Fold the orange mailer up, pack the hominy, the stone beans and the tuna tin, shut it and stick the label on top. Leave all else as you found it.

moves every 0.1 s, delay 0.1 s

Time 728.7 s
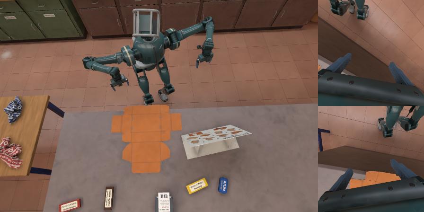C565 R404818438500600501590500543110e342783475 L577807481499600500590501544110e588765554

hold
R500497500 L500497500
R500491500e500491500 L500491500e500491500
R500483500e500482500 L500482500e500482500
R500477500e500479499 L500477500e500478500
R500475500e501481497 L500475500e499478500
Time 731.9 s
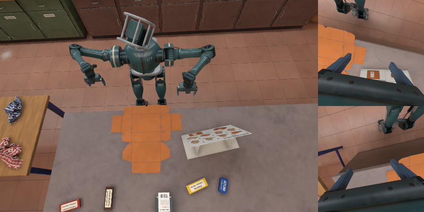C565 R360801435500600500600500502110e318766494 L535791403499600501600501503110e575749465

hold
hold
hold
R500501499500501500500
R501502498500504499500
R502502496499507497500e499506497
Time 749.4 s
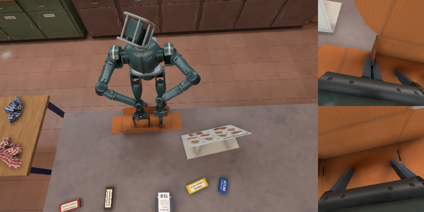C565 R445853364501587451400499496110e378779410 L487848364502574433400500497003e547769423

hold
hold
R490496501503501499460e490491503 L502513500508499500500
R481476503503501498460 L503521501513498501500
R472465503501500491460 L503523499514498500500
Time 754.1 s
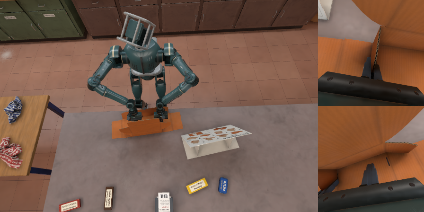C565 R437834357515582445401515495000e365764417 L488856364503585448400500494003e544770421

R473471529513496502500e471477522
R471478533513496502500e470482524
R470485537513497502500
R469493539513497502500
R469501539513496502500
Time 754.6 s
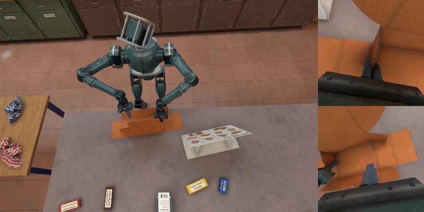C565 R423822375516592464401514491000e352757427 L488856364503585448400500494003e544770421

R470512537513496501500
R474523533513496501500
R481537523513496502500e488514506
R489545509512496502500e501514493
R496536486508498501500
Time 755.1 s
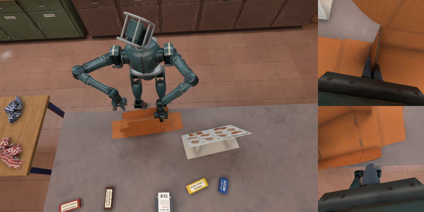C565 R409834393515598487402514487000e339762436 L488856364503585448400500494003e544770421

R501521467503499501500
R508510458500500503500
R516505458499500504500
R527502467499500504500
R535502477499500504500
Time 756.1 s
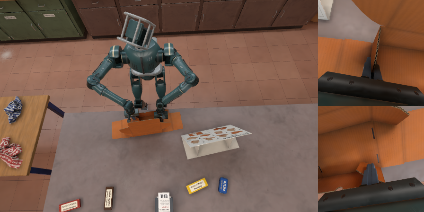C565 R431842375503599490401501486000e368764415 L488856364504585448400500494003e544770421

R508502510500500501500
R504502505
R501502500
hold
hold
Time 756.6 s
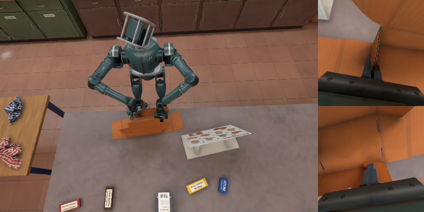C565 R434842379501599489401500486000e371763415 L488856364504585448400501494003e544770421

hold
R495481492499501491500
R488461485497502483500
R477459478497503480500
R470470473498502480500
R463486468498502480500
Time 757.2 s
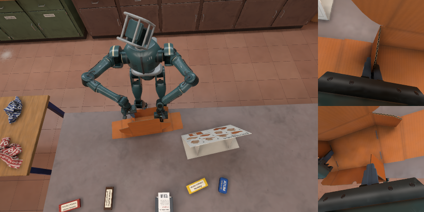C565 R427827373525596485404524489000e352764424 L488856364504585448400501494003e544770421

R460500465498502480500
R460511464498502480500
R463517463498502480500
R466523462499502480500
R472526462499502481500
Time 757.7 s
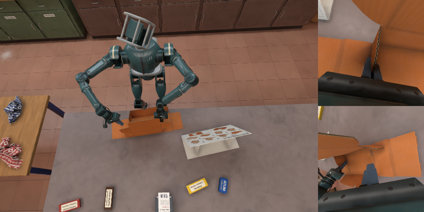C565 R409827356556580481417555490000e341778430 L488856364504585448400501494003e544770421

R487524466499501486500
R502521469500500492500
R515521475501500496500
R522522482501500496500
R527521491501500496500
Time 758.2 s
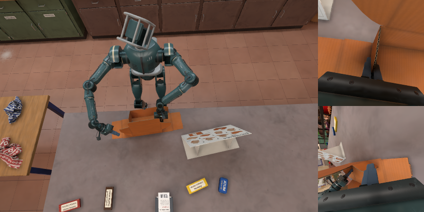C565 R404838339573565479433573490000e351792423 L488856364504585448400501494003e544770421

R528518499500500497500
R518510509499500503500
R507502518499500510500e479481510
R505497523496501517500
R511498525494502522500
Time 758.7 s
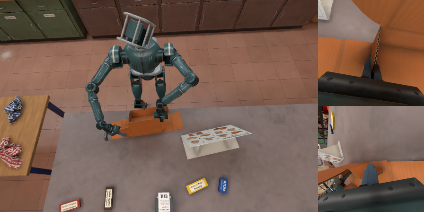C565 R414845342571567479430571490000e352793422 L488856364504585448400501494003e544770421

R520498523492503525500
R525498520491503524500
R517499512494502515500
R505501503498501505500
hold
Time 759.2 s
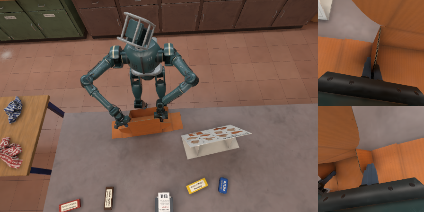C565 R423843354539585464408537487000e352771422 L488856364503585448400500494003e544770421

hold
hold
R514501502496501507500
R527500504492502513500e531478486
R534498499490502512500e533488485
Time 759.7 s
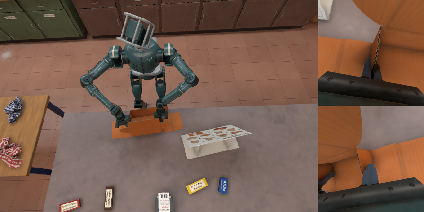C565 R424844355534586461406532487000e355768421 L488856364504585448400501494003e544770421

R532498492490502507500
R527499485491501503500
R523499481491501502500
R516500482493501501500
R510501484495501499500
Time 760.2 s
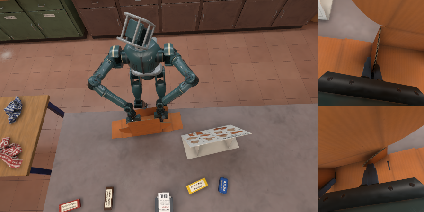C565 R441842349521580444402516486000e373766413 L488856364503585448400500494003e544770421

R504501489
R500498496500500500500
R495485507504499504500
R488472518508499507530
R477467529512499509500e484467515
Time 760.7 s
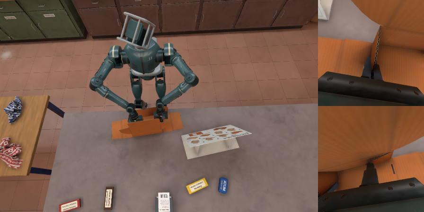C565 R441837350519581444402513486000e372761415 L488856364503585448400500494003e544770421

R467471536515499509540e477468520
R463482539516499509540e475480519
R464493537515499509538e476489517
R477499522510499506500
hold
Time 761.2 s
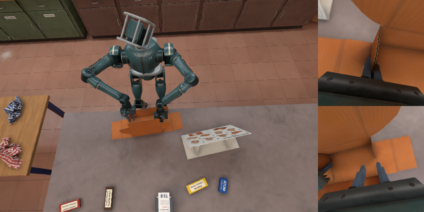C565 R425825368507593464401502486036e361752423 L488856364503585448400500494004e544770421

R499502500
hold
R499505498
R497520495498500500500
R496537494495499499500
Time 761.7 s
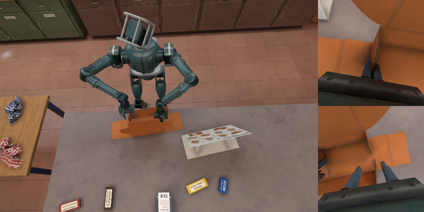C565 R423826370505594468401500486056e360751424 L488856364503585448400500494004e544770421

R498544494496499499500
R501542494497500499500
R503535490e503526490
R504526485
R503518481
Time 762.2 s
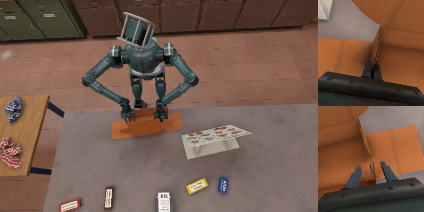C565 R423846367506592461401500485056e361763419 L488856364503585448400500494004e544770421

R504514479
R505516481
R505518483500500500474
R505518490
R505517497499500500460
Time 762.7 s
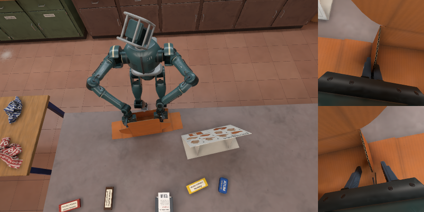C565 R425850357506592462401501485053e366769415 L488856364503585448400500494004e544770421

R503516500498501500460
R500515500497501500465
hold
R499514499
hold
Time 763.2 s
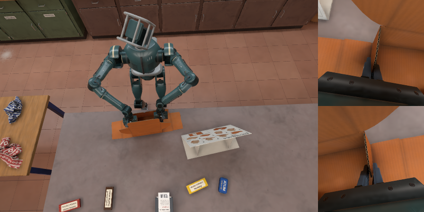C565 R426851356507593465401501484008e368770414 L488856364503585448400500494004e544770421

hold
hold
hold
hold
L499518502503502500515
hold
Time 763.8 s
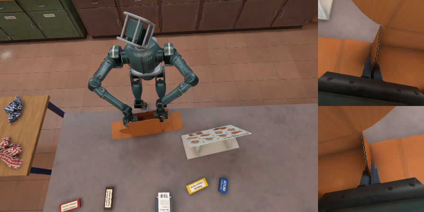C565 R426851356504593464401499486003e369770414 L488856364503585448400500494004e544770421

hold
hold
hold
hold
L496509500502498501506
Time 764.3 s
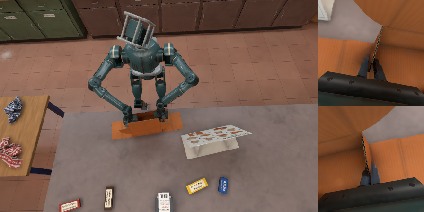C565 R426851356504593464401499486003e369770414 L489856364504585448400501494016e544770421

L498492497499493501500
L493479496494492501509
L484473498487495500500
L478482499490499499504
L474492492497500500500
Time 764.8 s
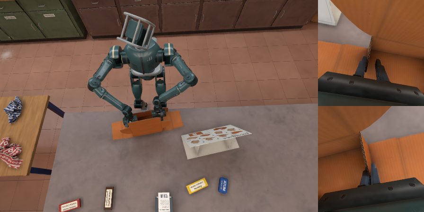C565 R426851356506593464401500485003e368770414 L483847364509578438401500485030e540767419

L475498484502500500500e476498491
L479501479
L485501478
L492502480
L497502482
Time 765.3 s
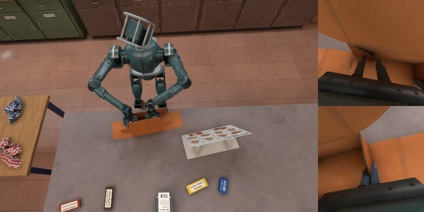C565 R426851356505593464401500485003e368769414 L473846355509579439401500485030e530768416

L499501487
L504491499502500501470
L511475517507501503500
L517467532510501505500e534473518
L521466539511500505500
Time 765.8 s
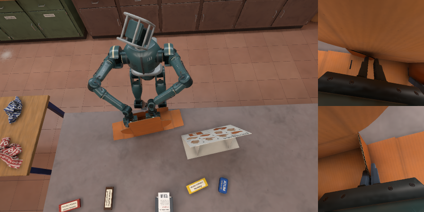C565 R427851356507593465401502484003e368770414 L476839357506583445401498486011e533766417

L519473545512501504500
L519479547512501504500
L521486549513501504500
L521493551513501504500e535496527
L520503551513501504500e532501526
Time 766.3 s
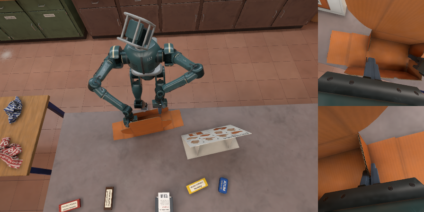C565 R427851356506593465401501484003e368770414 L487825385496594466401491486000e556756433

L520515548513501504500e530510524
L517530539513501504500e524518517
L511544525513501504500e514523506
L507542502510501503500
L508528478505500501500
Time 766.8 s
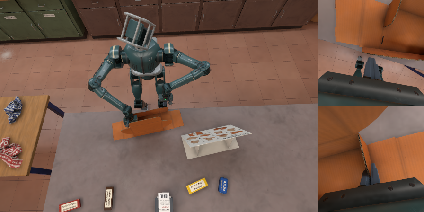C565 R427851356506593465401501484003e368770414 L494840403488598486402486486000e566763440

L505514463502500498500
L500505456501500496500
L489501458500500495500
L478501465500499495500e465496473
L471503475500499495500e462496474
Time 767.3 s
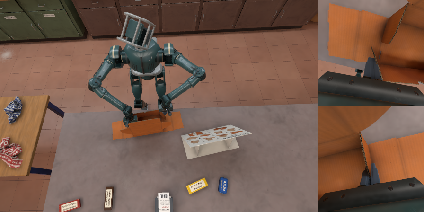C565 R427851356505593464401500487003e369769414 L493844383493599489401491486000e558767431

L468504486500499495500e463496478
L469506496500500496500
L473506503500500497500
L478505507500499498500
L484505508500499498500
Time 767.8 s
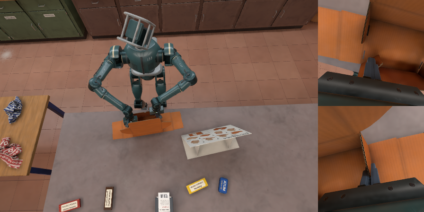C565 R427851356505593464401500486003e369769414 L478844380500599490401499486000e541765420

L490505505
L496504502
hold
hold
hold
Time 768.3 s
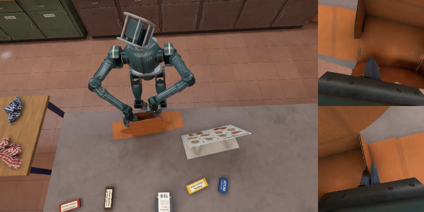C565 R427851356505593465401500485003e369769414 L474845382501599489401500485000e537765419

L499478490498500500500
L503457480496500501540
L520458479495500502540
L540473482496500502540
L553490486496500501540
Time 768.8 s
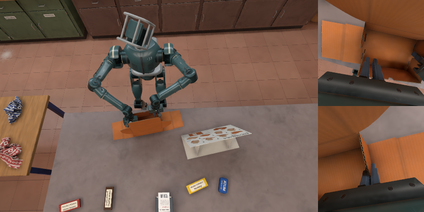C565 R427851356506593465401501485003e369770414 L484829375499599483401497485018e545759424

L557504491495500501536
L557513495495500502500e541508529
L555520497496500502500e537512529
L552526498496499501500
L547534500495499501500
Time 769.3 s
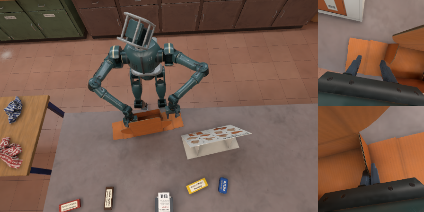C565 R427851356506593465401500485003e368769414 L515836373497597474401492485054e567765440

L538542500495500502500
L528546499496500502500
L514535499
L504521499
L499512499
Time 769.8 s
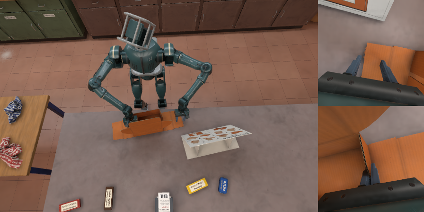C565 R427851356506593465401500485003e368769414 L527854374494595468402489486054e573774446

L499509499
hold
L499506499500500500500
hold
hold
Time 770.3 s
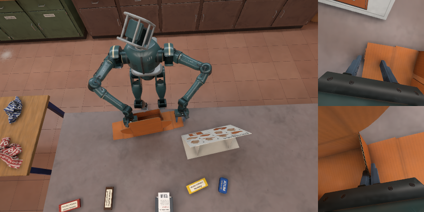C565 R427851356506593464401501485003e369770414 L527856374496594467402490485054e573775446

L492505505e499498499
L486505511e499497499
L484505510
L487503505
L490496500
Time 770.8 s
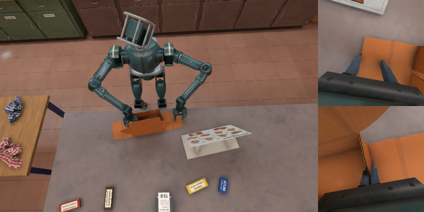C565 R427851356505593464401500486003e369769414 L524856376497594467401491485056e573774445

L490486499
L484473498
L481470497
L496490500500501502506
L515514503
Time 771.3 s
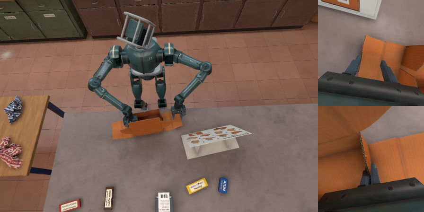C565 R426851356505593465401500485003e368769414 L520846376497595468402491485056e572771445

L519529502
L510529500e500508499
L495518498
L485504496
L484495496501498501500
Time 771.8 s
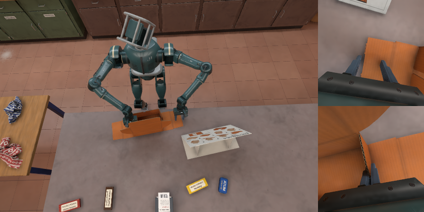C565 R426851356506593465401500484003e368770414 L525856377496594467402491485055e574775447

L489486496500496502500
L487476496499497502500
L482472496500499502487
L477473496
L474478496500502502476
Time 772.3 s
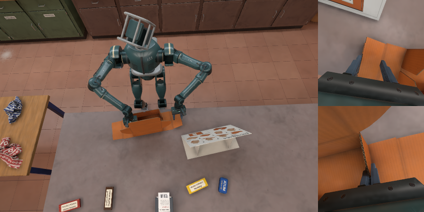C565 R426851357505593465401500484003e368770414 L521845376498595468403491479049e572771445

L476486495e489489489
L480491495500500501481
L487502495499500498500
L495513495498500495487
L499514495497499493500
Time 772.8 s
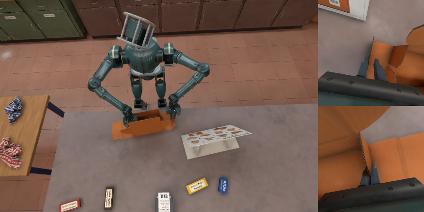C565 R426851356505593465401500485003e368769414 L511841374500594467402493481013e566767439

L500511497497499493500
L499506498498500496500
hold
hold
L500501498500500500491
hold
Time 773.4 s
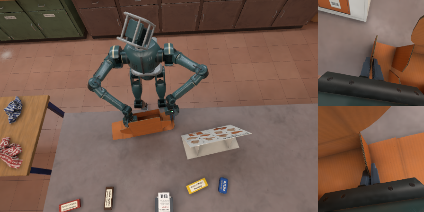C565 R426851356505593465401500485003e368769414 L511844373507593463402500481009e563767436

hold
hold
hold
hold
L500491499
L498480498
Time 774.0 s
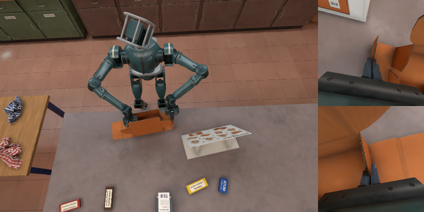C565 R426851356506593465401500485003e368769414 L510844373506593463402499481002e563767436

L493473497
L488471496
L481471495e484482492
L477475494500500499500
L476482494
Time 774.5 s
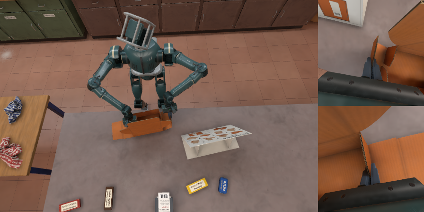C565 R426851356507593464401502484003e367770415 L503829372507593464402500481002e558759433

L478488494
L486493496
hold
L499500498499500501500
hold
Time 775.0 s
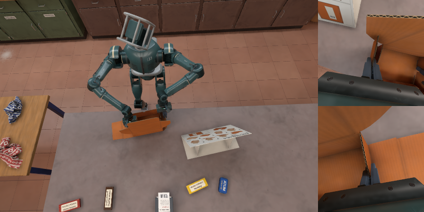C565 R426851356508593464401502484003e367770415 L496824370508593464402501481002e553757430

hold
L500501498499500500512
hold
hold
hold
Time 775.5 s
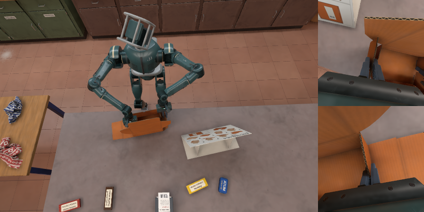C565 R426851356506593464401500484003e368770414 L496824370507593463402500481014e553757430

L502499499501500501500
L510488503502500508500
L520477507502501516493
L536482512503502522500
L548497515504502525490
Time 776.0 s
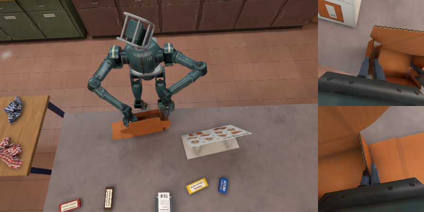C565 R426851356506593464401500485003e368769414 L502817373491593465403484482006e568761443

L551517515504503525500
L547532513504503524500
L536543510503503522500
L521548507502504519500
L496543503502504518500e501514502
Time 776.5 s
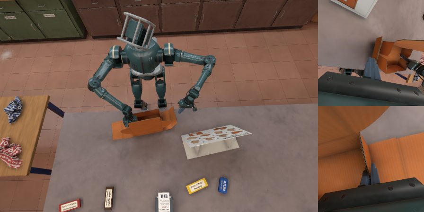C565 R426851356506593464401500484003e368770414 L526831381450581471419444484000e583779466

L475534499501504518500e496510488
L462522495500503515500
L458511493499501512512
L462497493498500509500
L468486494499500507525
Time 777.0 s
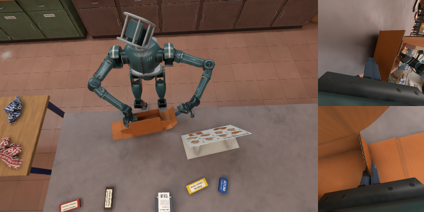C565 R426851356506593464401500484003e368769414 L512844380429565474436424487001e581784459

L470486494500500504500
L469493494500500501521
L469499493500500498500
L470502494501500495516
L475503495502500493500
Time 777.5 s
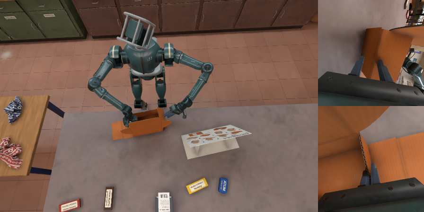C565 R426851356506593464401500484003e368769414 L495838377425560472441420488041e577783452

L480500495502501491509e486480480
L482497496502501490500e483475479
L482496495502500488503
L488504494501498486500
L495512493500497484500
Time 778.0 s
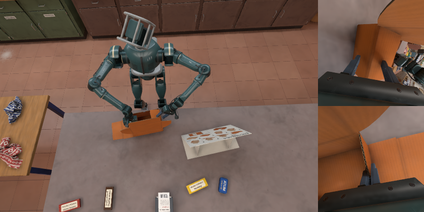C565 R426851356506593464401500484003e368769414 L484836375436572475428432486061e568772440

L499517491498496482500e474478481
L501518488497495480494e475486482
L502517488496495478500e474493481
L503517488496496476492e471497479
L503518489496497475500e466498478
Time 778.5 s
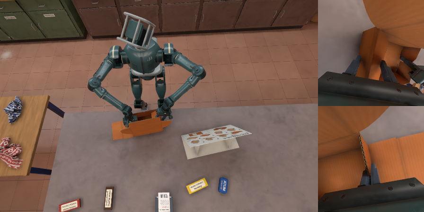C565 R426851356506593464401500484003e368770414 L483844371466589469410460483056e555763430

L503519491497498475491e464503478
L506515494500498474500e464502481
L509509498503499476490e465498485
L510505500503500483500
L512504501502500490486
